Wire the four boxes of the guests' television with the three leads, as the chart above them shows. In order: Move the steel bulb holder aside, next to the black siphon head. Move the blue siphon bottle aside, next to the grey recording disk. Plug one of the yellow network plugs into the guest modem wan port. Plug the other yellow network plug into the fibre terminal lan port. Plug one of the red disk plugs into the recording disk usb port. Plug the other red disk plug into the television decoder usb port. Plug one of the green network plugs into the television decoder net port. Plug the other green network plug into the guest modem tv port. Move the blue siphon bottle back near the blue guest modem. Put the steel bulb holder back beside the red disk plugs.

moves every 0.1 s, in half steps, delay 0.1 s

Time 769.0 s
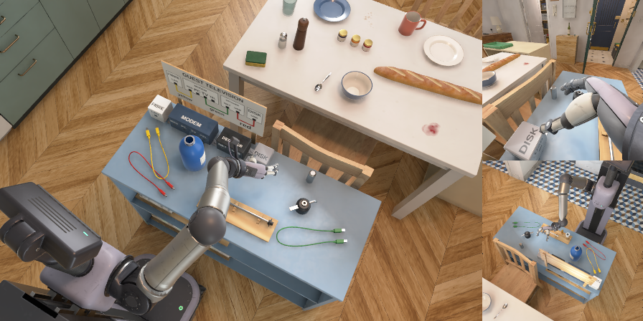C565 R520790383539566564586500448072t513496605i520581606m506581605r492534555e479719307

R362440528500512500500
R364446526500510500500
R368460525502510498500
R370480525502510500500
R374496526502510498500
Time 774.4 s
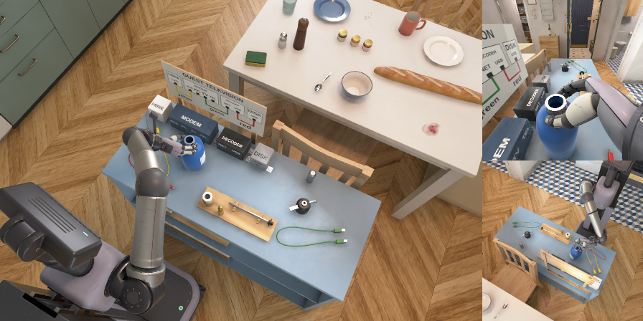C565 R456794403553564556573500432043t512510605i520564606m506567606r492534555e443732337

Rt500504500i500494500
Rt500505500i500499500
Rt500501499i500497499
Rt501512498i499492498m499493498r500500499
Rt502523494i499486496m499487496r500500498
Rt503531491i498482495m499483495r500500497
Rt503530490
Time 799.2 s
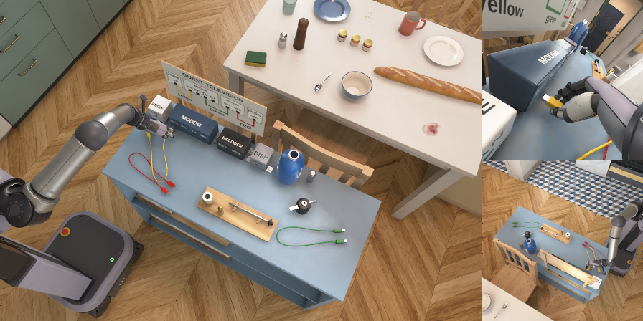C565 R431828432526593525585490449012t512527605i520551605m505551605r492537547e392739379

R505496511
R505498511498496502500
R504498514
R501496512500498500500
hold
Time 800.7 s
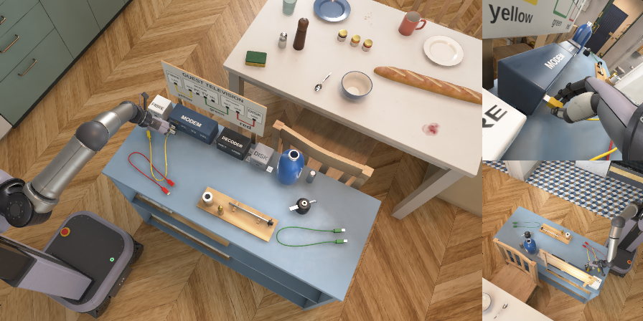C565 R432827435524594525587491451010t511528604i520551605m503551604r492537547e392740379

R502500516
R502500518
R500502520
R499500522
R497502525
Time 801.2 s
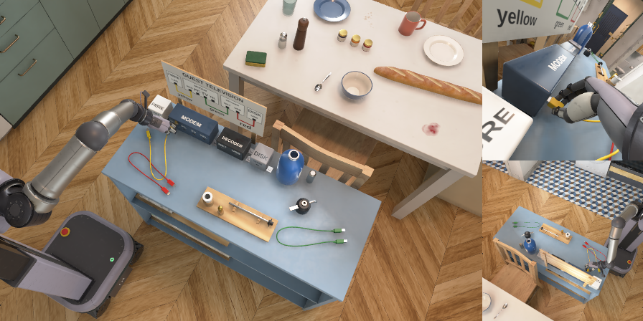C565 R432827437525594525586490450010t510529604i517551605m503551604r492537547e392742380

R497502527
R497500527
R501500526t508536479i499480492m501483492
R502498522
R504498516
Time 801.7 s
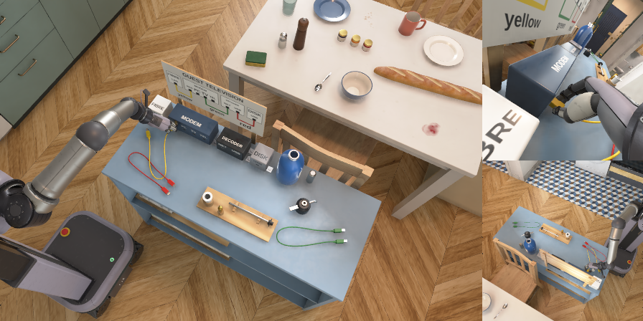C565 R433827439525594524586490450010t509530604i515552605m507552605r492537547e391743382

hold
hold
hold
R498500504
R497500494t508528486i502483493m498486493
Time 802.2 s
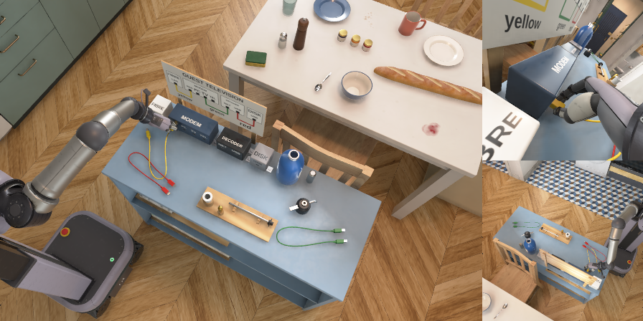C565 R433827439525594524586490450010t507530603i515552605m507552605r492537547e391744382

R497500492t502510497i501495498m499495498
Rt499499500i499501500m500501500
R498500496t499498500i497502500m500502500
Rt499497500i498503500m500503500
Rt499497500i498504500m501503500
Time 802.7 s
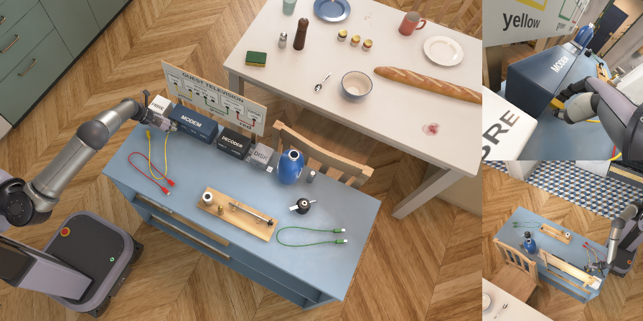C565 R433827438524594525587491451015t508527604i516554605m507555605r492537547e392742381

Rt502492500i501505500m500504500r500498504
Rt503494500i503503500m499503500r500497505
Rt504496500m499501500r500498506
Rr500499505
Ri502500500
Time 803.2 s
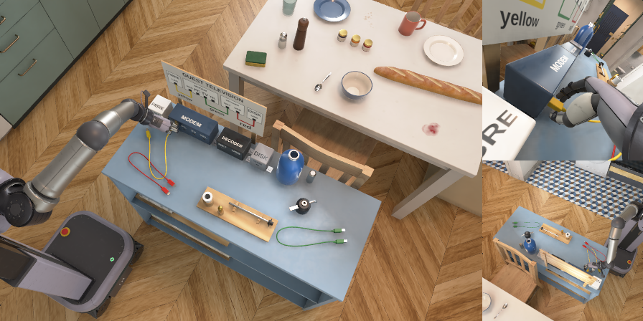C565 R433827438524594525587491451026t511520604i518558605m506559605r492534553e392742380

R498492496
R495484493
R488470483506498503500t501500501
R481460474513496505500
R478458470517494508500t501500500
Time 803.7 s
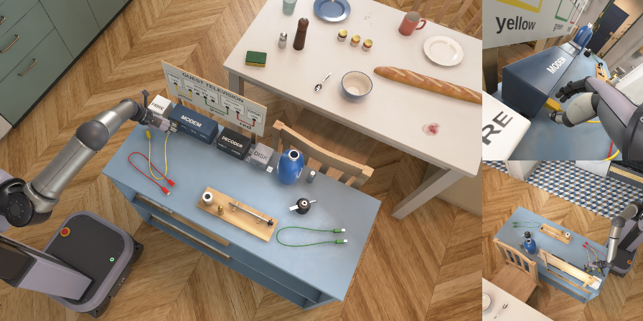C565 R432825436524593527587492451026t512520605i520558605m506559605r492534555e392740379

R479464472517494508500
R484476482513496507500
hold
hold
hold
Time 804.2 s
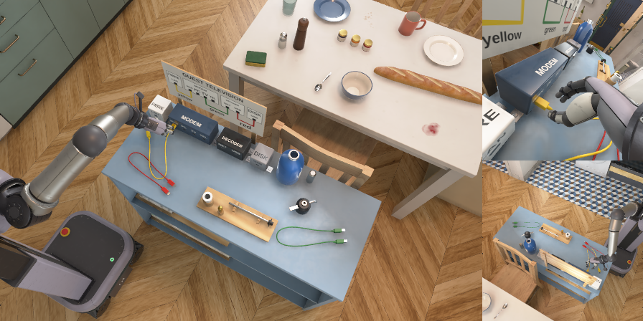C565 R429820433519591536588500453026t513520604i520558605m506559605r492534555e395732371

hold
R498498496500494500500t500503500i500495500m500496500
R497498494498488502500t500504500m500495500
R495496489499478506500t500504500i500495500m500495500
R490490487497468508500t500504500m500496500
R484486484497460510500t500499500m500499500
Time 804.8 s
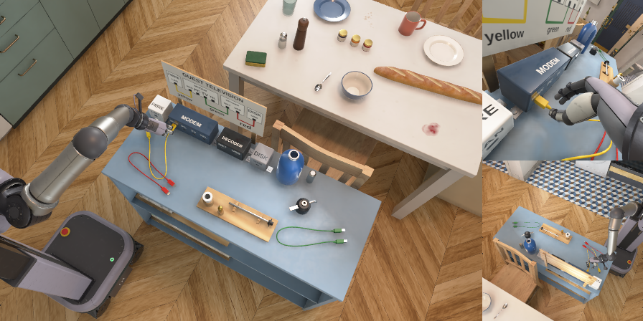C565 R429819432515592537592502460017t513524604i520553605m506553605r492534555e396731369

R478482484499454510500t500507498i499495498m500496498
R472482485501452510500t500502500i500499500m500499500
R466484486503450510500t500505499i500497499m500497499
R460494488505450509500t501511497i499495499m499495498r500500498
R456508489505452507500t500499501i500502501m500502501r500500501
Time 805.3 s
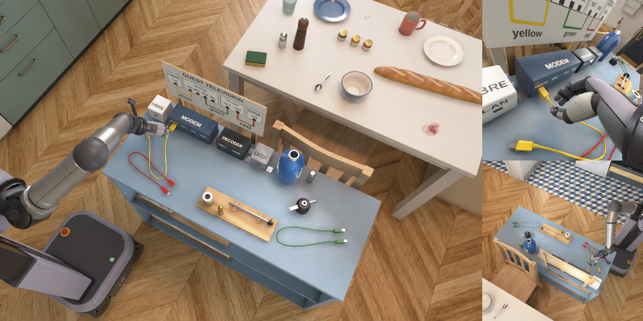C565 R424817429496592538599508490008t513529603i520549605m506550604r492534555e400727358

R455524491507452507500r500500501
R453532493509456505500i501504501
R459534495506464503500m500501500
R467528496506474503500
R479518496504484502500
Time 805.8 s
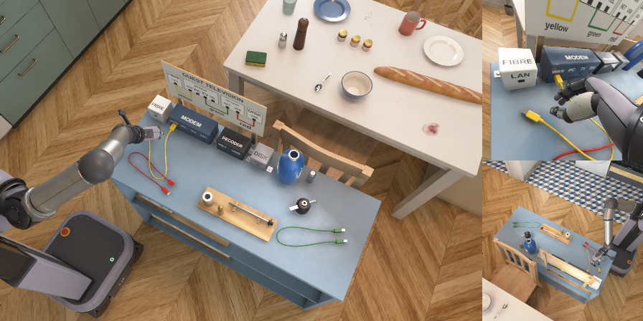C565 R415822427481590539597511520012t513527605i520551605m505552605r492534555e404729350

hold
hold
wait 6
R500498502
hold
R498500502
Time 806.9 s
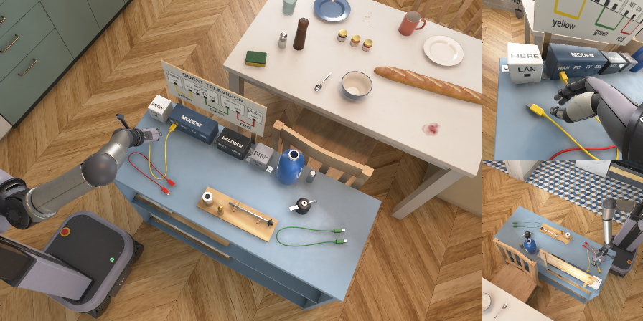C565 R414823427479589539596512525012t513527605i520552605m505552605r492534555e405731349

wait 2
R498498500
hold
R498502502496500502500
R497508508489498507500
R496516515481498512500
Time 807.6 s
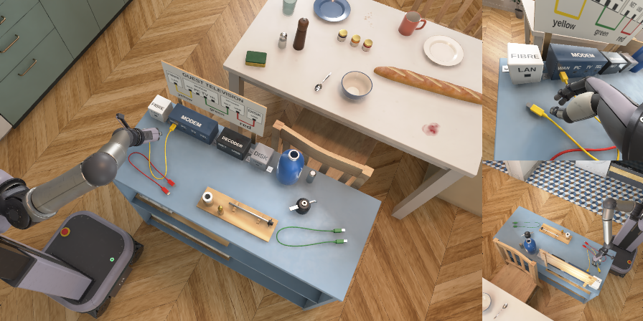C565 R414823427479590539596512525012t513527605i520552605m505552605r492534555e405731349

R494522521474498519500
R495524527470496522500
R493526531468494524500
R493526531472494521500
R493528523478494519500
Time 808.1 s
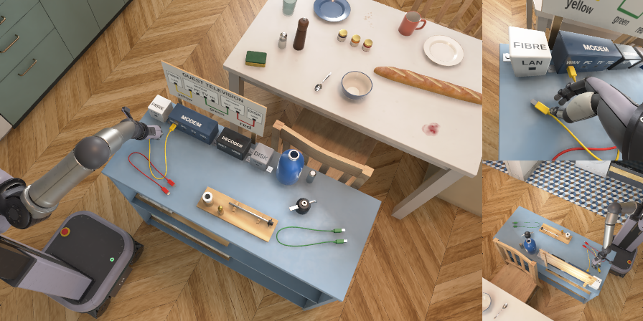C565 R413828431468592523593527524012t513527605i520552605m505552605r492534555e399729361

R493526513483496514500
R495520507
R492514501
R488508497
R481508496502500496500
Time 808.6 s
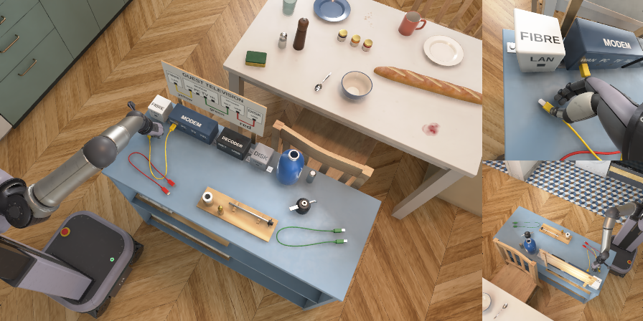C565 R412832434459590512590538523013t513526605i520552605m505552605r492534555e402736365

R479508494503500488500
R479508494505500477500
R479508494507500469500
R481508494508500465500t499504499e420456561
R485506494508500467500e432468554
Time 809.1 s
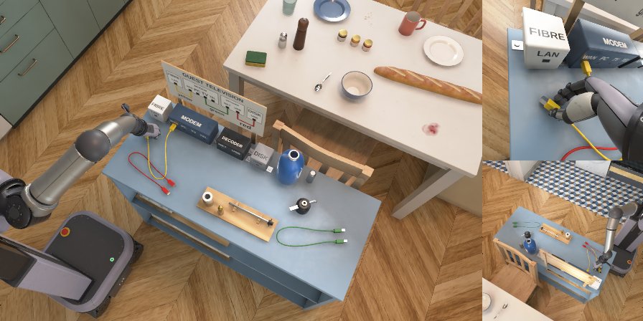C565 R409833433467593514593529524016t513523605i520552605m505552605r492534555e396732369

R485502496509500471500
R485502496507500473500t500504499
R488504497505500477500
R492502497504500485500t500504499
R494502499
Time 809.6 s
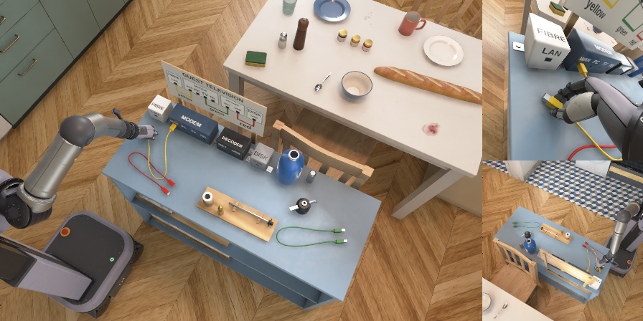C565 R407834432487597519597508525014t512526605i520552606m505553605r492534555e387728377

Ri499499499
Rt501508498i499495498m500497499r500500499
Rt501514496i499492498m500494498r500500498
Rt502520493i499489497m499491497r500500497
Rm499491497
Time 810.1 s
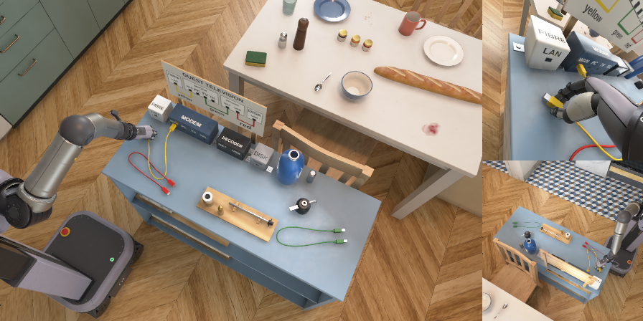C565 R407834432490597520597505525012t513527604i520552605m506552605r492534555e386728377

Rr500500498
Rr500500498
Rr500500498
hold
Rr500500498
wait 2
R498496498r500501498
R498488498
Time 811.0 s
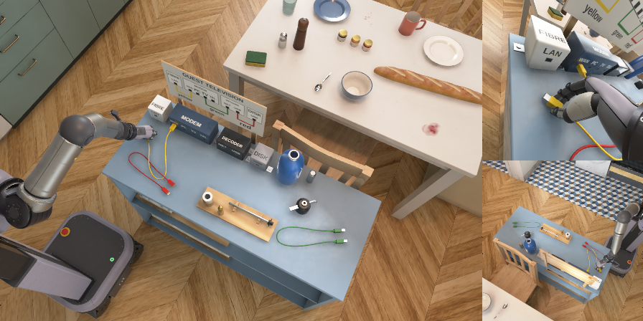C565 R407834433490597520597505525011t512528604i521551605m505552605r492534549e386728377

R498480498502502500500
R498472498504508500500
R496468498510514501500t503520492r500501499
R496468498514522500500
R496474498518528502500
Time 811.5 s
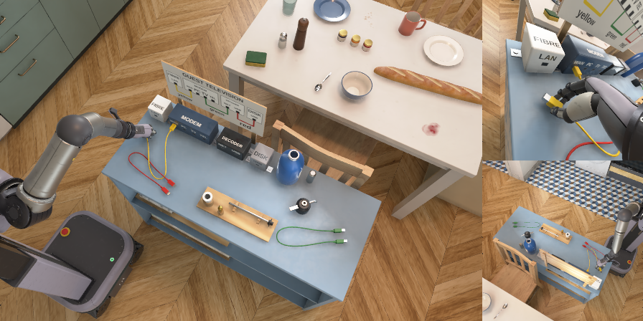C565 R407830432490597524598505521011t512528604i521551605m505552605r492535547e386725376

R496480498520534500500
R494484499524536499500
R494486499524538497500
R492488499526538495500
R492488499524540495500
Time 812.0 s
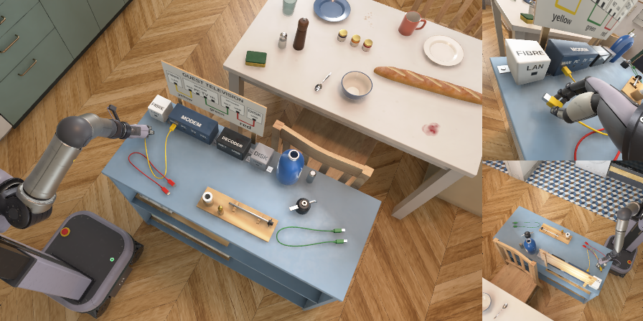C565 R406827433498592539600503498011t512528604i521551605m505552605r492536547e387724374

R492488499523540493500
R492488501523540493500
R492488501523538491500
R492488501523538489500
R492490501521534490500
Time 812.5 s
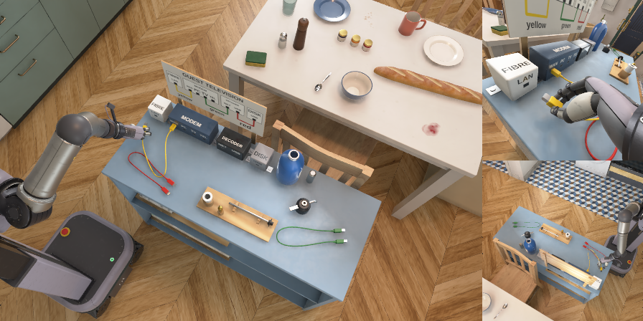C565 R406824433514584552596501471011t512528604i521551605m505552605r492536547e385726376

R492490501519530490500
R494492501515524492500
R496494500509518493500
hold
R498498498502506498500
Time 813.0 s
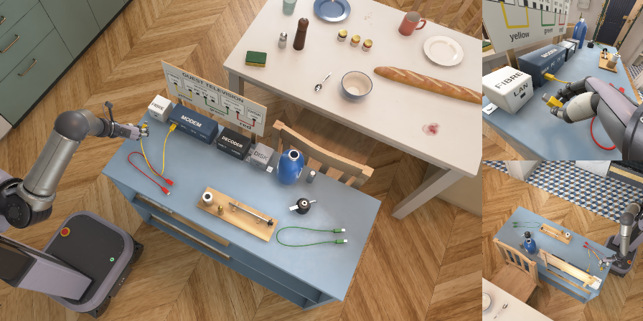C565 R405823433529577557589500455011t512528604i521551605m505552605r492536547e383728380

hold
hold
hold
R498498500
hold
hold
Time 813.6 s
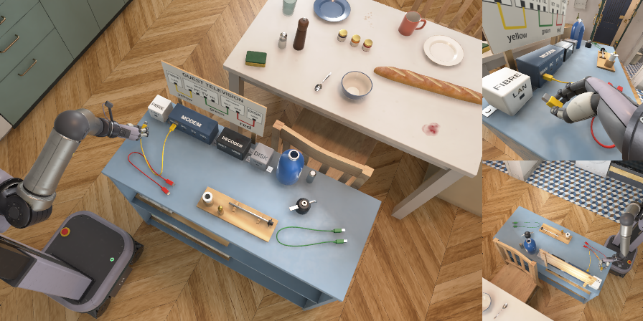C565 R405823433530577557588500453011t512528604i521551605m505552605r492536547e382728381

R500500504494500503500
R503502510487502506500
R506506517475504509500
R507510523465504512500
R509512527457506515500t503519493m500491495r500501500
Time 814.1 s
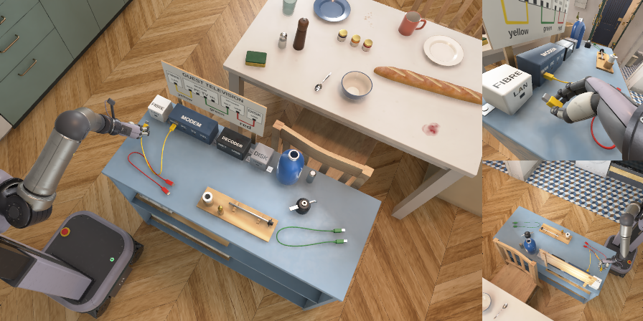C565 R406823435529582550588499452011t512528604i521551605m505552605r492536547e382729381

R509514529455506515500
R509514529458506517500
R509512529462506516500
R511510529471504513500
R511506529481502508500
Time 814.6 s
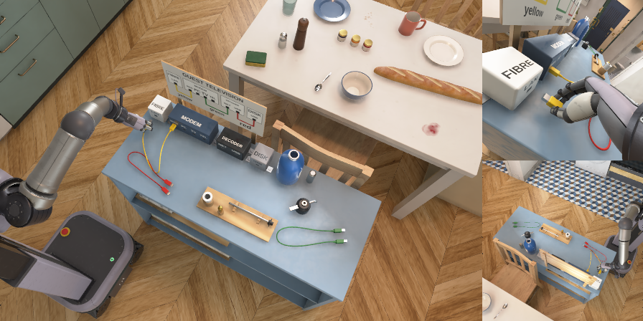C565 R408827440521595523586494449011t513528604i521551605m506552604r492536547e382736385

R511502525
R508500519
R503498512
hold
hold
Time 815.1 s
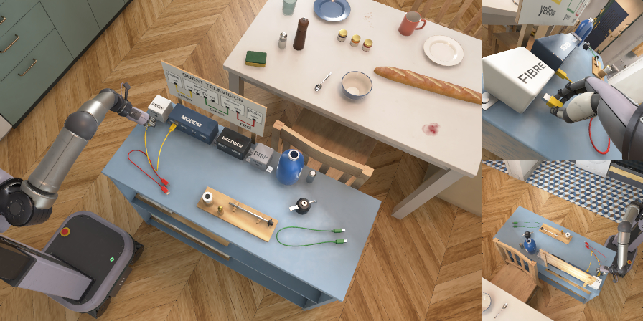C565 R410828444518597517586493449011t513528604i521551605m506552604r492536547e382742388

hold
hold
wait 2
R502498502502502500500
R505498506504502500500
R507500509
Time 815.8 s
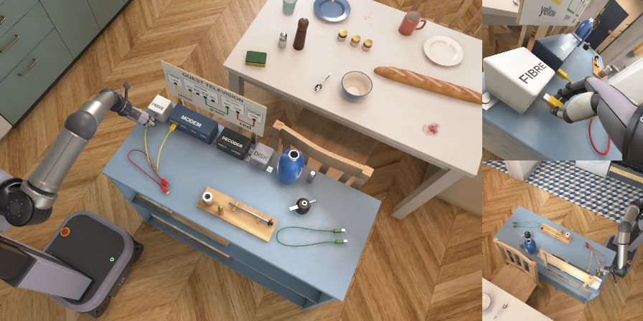C565 R410828444518597517586493449011t513528604i521551605m506552604r492536547e382742388

R505500511
R503498512
R501498512
hold
R500498504
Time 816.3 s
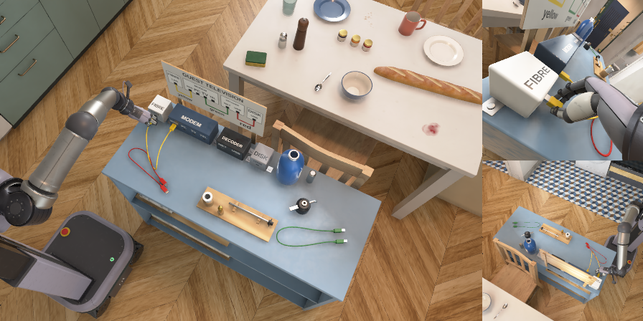C565 R412828446518597519586494449011t513528604i521551605m506552604r492536547e382743389

hold
hold
hold
hold
R501498506
R503498510t506528486i497484493m498487494r500500501
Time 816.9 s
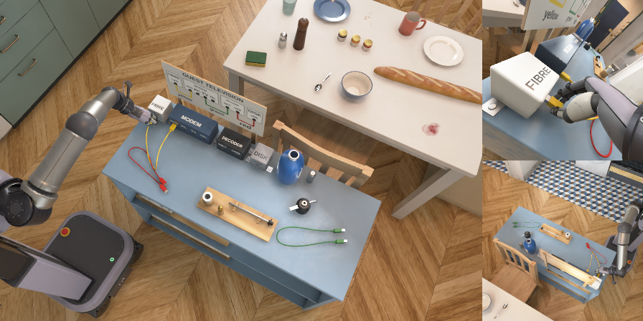C565 R412828446518597519586494449011t512528604i521551605m506552604r492536547e382744389

R504500514t507536479i496480491m498483491
R502500518m499482491
R502500520t508536479i497479491
R502500520i500479491m501482491r500500499
R502500520
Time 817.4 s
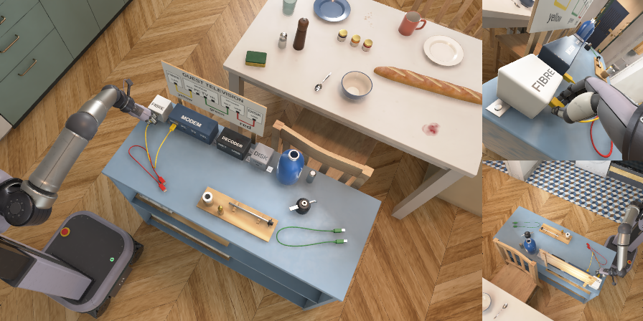C565 R412828448518597518586493449010t511529604i515551605m501551604r492537547e381745390

R501502524
R499502526
R499500526t507536479
R503500524
R504498520
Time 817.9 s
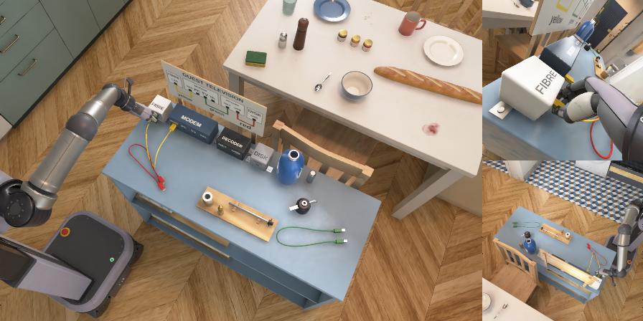C565 R413828449519597518585493448010t510530604i519552606m503552605r492536547e380748391

R504500518
hold
hold
R500500504
R499500494t507527487i498483494m502485493
R499500492t502510497i499494498m501495498
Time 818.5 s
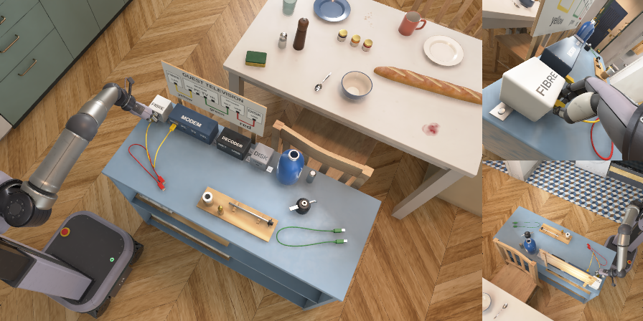C565 R413827450519597518585493448009t509530603i519552606m502553605r492536547e380748391

Rt499500500i500501500m499501500
Rt499499500i499502500m499502500
Rt499498499i500503500m499503500
Rt499497499i500504500m499504500
Rt501492500i500505499m501506500r500499504
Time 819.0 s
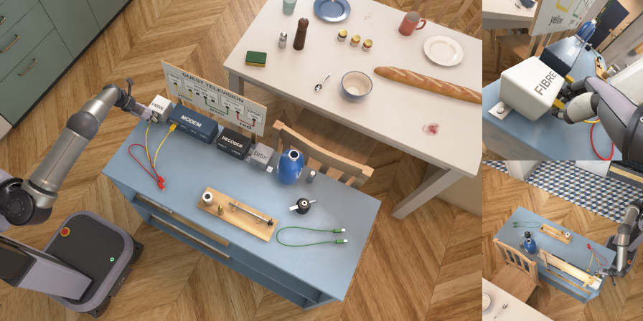C565 R413828449518597519586494449015t509527604i519554606m503555605r492536547e381746390

Rt503493501m502503500r500497505
Rm502500500r500498506
Rt502499500i501500500m502499500r500499505
Rt501500500
R498494496r500500502
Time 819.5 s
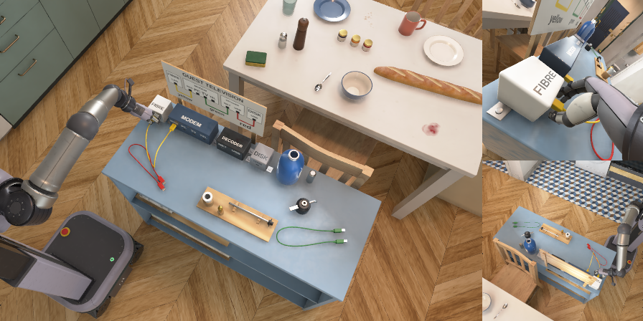C565 R413828449518597519586494449027t512520604i520559605m504559605r492534553e381746390

R495488494
R493478489504500500500
R488472485508498499500
R486466480518494498500
R481466474524492495500
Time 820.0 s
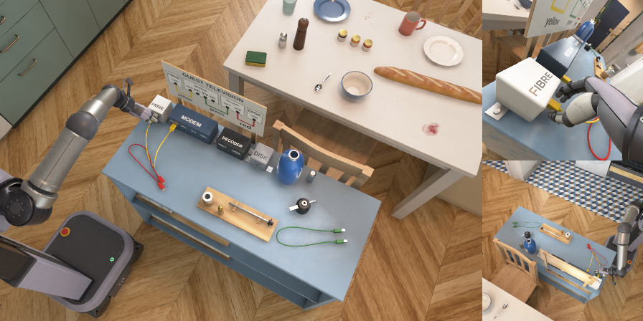C565 R413825448518596520586494449026t512520604i520558605m505559605r492534555e382743389

R481470474526492495500
R481476478522492498500
hold
R493492493
hold
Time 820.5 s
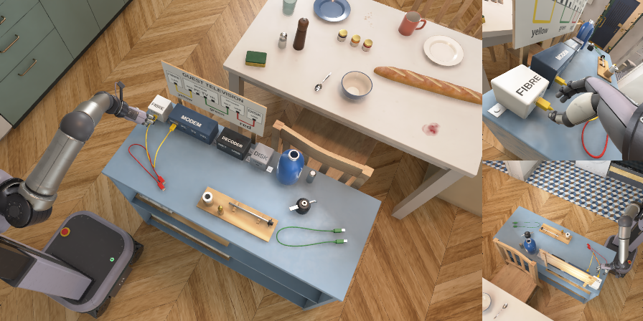C565 R410820444519592535588500453026t512520604i520558605m505559605r492534555e384733382

hold
hold
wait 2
R499498494500506500500t501491500i500509500m500509500
R500498486500512500500t501488500i500512500m500512500
R501496472500524500500
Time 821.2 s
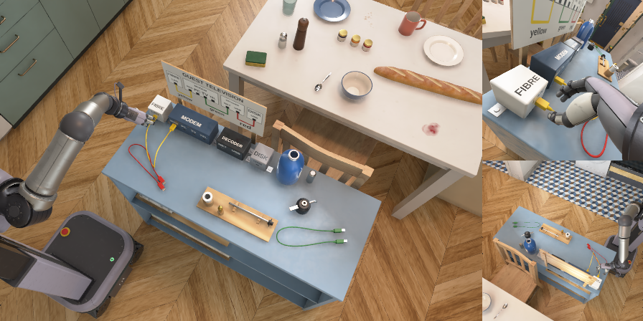C565 R410820443519591536588500452035t513516604i520563605m505563605r492534555e384732382

R504496461500536500500
R505494453500544498500
R506494447500550498500
R508496445500552500500
R508496445500552500500
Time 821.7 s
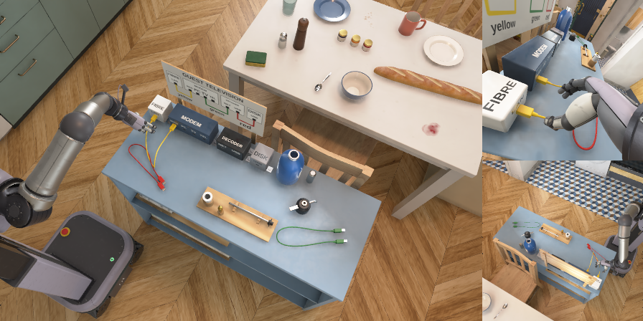C565 R411819435528591530573500431050t513508604i520570605m505571605r492534555e384732382

R508496445500552500500
R508496445500552500500
R508494445500552500500
R508494445500552500500
R510494445500552500500e511500491
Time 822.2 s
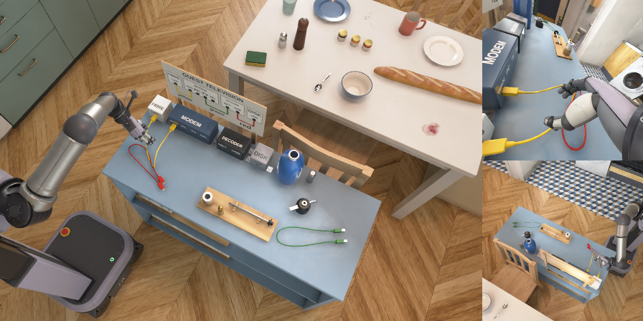C565 R413819424536591518544501410050t513508604i520570605m505571605r492534555e386732380

R510494445498552500500
R508494445498552500500
R508494445498552500500
R510496445500552500500
R510496445500552500500
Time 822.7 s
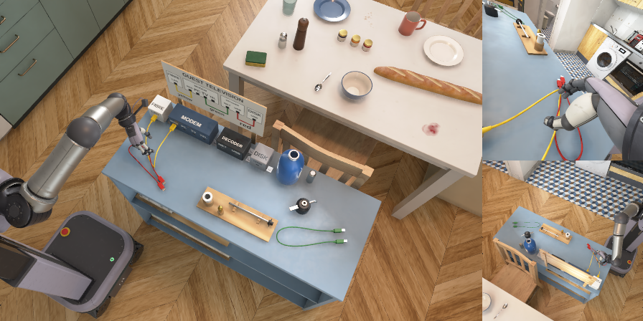C565 R416818412540592504509500400050t513508604i520570605m505571605r492534555e389733378

R510500445500552500500
R510504447500552500500
R510508447500552502500
R510512445500552504500
R512516444500552504500
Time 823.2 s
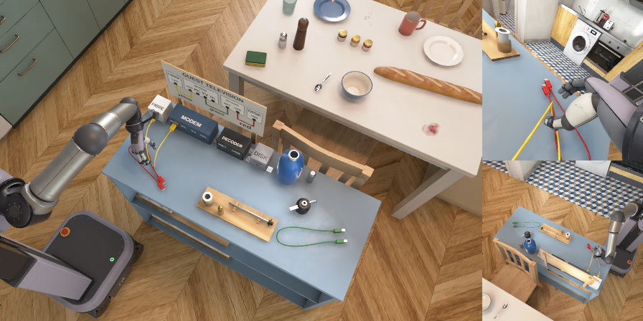C565 R418819401538592490474500403050t513508604i520570605m505571605r492534555e394734373

R512518444500552504500
R512518444502552504500
R510516445502552504500
R510516447502550504500
R508516451502546504500
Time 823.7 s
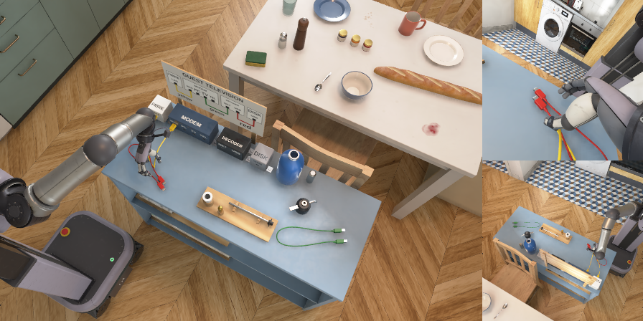C565 R420822390530593479441500419050t513508604i520570605m505571605r492534555e401737366

R507514459502538504500
R505510469502528502500
R502504482
R501500490500508500500
hold
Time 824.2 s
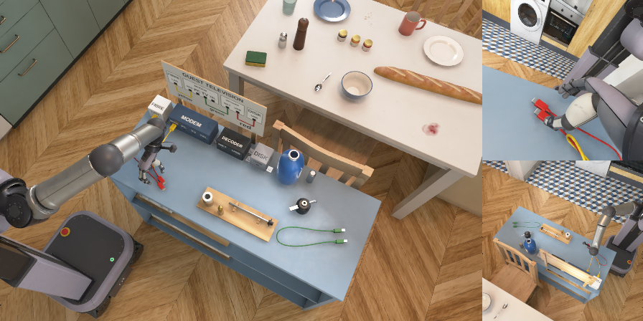C565 R422825383523594474425500434050t513508604i520570605m505571605r492534555e405739360

hold
hold
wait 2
R493506495502500502500
R489514491506500503500
R484524484509500507500
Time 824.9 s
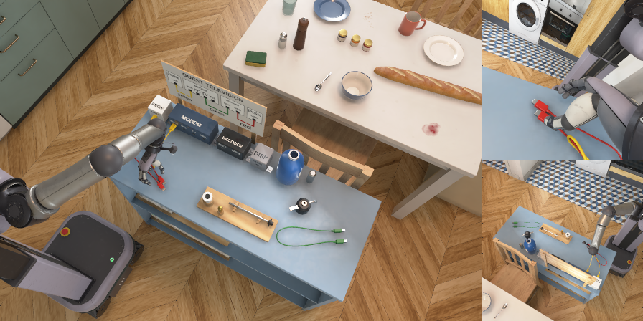C565 R422825382522594474425500434050t513508604i520570605m505571605r492534555e406739359

R482530480511500509500
R484532482509500509500
R488528487507500505500
R496522496504500504500
R500514504
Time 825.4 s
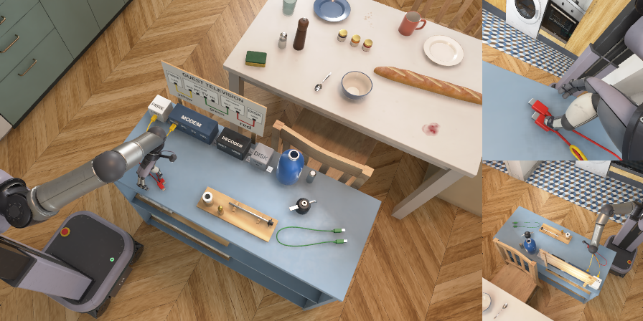C565 R419831379517596480425500434050t513508604i520570605m505571605r492534555e408741355

R505508509
R508502513
R510502517t499499500
R512502519
R512502519
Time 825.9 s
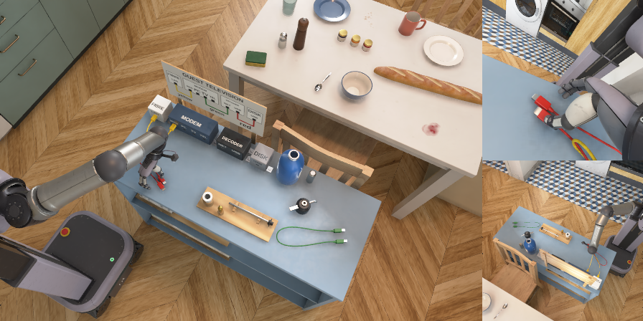C565 R420833382517597481425500434049t514509604i520570605m505571605r492534555e408742357

R510496517
R505484511500500498500
R500474502t500505500i500496500m500496500
R495468493498502496500t500512500i500488500m500488500
R492468483496502496500t500510500i499495500m500496500
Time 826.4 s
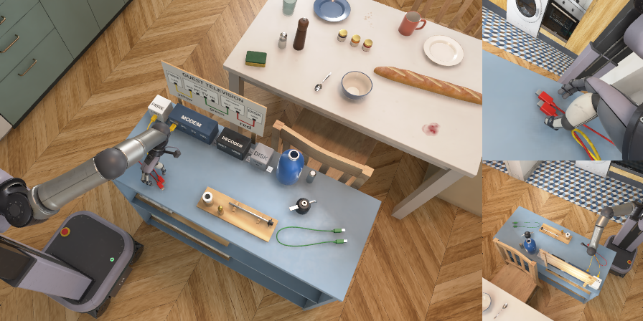C565 R422831384517597480425500434045t513511604i520568605m505568605r492534555e407743359

R490478485496502496500t500501500i500498500m500498500
R493486491t500503500i500496500m500496500
Rt500508498i500494499m500494498
Rt502524493i499487497m500488496r500500498
Rt500501500i500499500m500499500r500500501
